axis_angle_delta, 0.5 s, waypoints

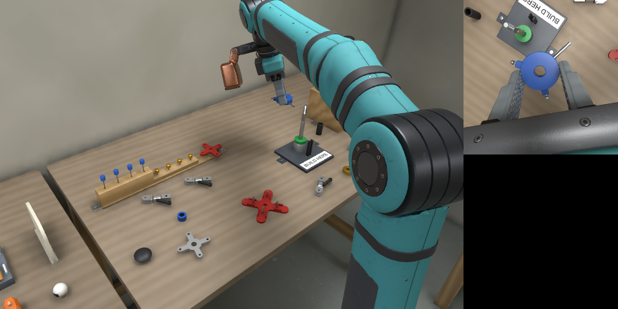R 573 -309 1054, -23 -22 -95, -70 71 0, 43. Camera -1 378 1499, 60 -54 -59, -66 -76 2

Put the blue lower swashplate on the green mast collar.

position: -2.3 -6.8 -1.6; rotation: -0.04 0.02 1.00 13.9; gripper: 3.3
